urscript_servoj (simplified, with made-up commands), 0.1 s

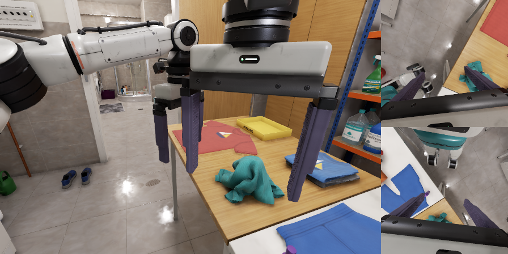R joints 138 -1 -99 70 -42 98 -109, 368 59 1055, 0 0 -100, 0 100 0, 128. L joints 126 31 -110 70 119 -100 -66, 523 225 988, 0 0 -100, 98 -21 0, 128. Torso joints 203. Base. Head 24 22. Camera 155 38 1209, 85 38 -38, 41 -91 0
right: servoj([2.4115, -0.0209, -1.7247, 1.2194, -0.7260, 1.7165, -1.9047])
right: rq_move(0)
left: servoj([2.1992, 0.5400, -1.9172, 1.2249, 2.0694, -1.7533, -1.1483])
left: rq_move(0)
set_torso([0.203])
set_base([0.000, 0.000, 0.0000])
set_head([0.4179, 0.3844])

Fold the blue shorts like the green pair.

right: servoj([2.4109, -0.0211, -1.7249, 1.2185, -0.7260, 1.7168, -1.9053])
left: servoj([2.1986, 0.5394, -1.9173, 1.2236, 2.0694, -1.7536, -1.1490])
set_base([0.007, 0.000, 0.0000])
